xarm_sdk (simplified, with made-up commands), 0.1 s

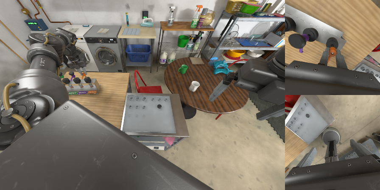R 367 -124 1358, 0 0 -100, 0 -100 0, 110. L 409 776 1064, 0 0 -100, 71 -70 0, 23. Base. Head 30 53. Camera 114 37 1591, 52 30 -80, 50 -87 0
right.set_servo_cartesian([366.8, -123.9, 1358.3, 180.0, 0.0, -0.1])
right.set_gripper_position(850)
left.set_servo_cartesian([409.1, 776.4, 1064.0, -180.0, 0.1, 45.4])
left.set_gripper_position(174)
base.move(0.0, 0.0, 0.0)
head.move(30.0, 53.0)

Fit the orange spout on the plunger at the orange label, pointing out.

right.set_servo_cartesian([367.0, -123.8, 1358.3, 180.0, 0.0, -0.1])
left.set_servo_cartesian([409.5, 776.8, 1056.1, -180.1, 0.1, 45.4])
left.set_gripper_position(128)
base.move(0.1, 0.0, 0.0)
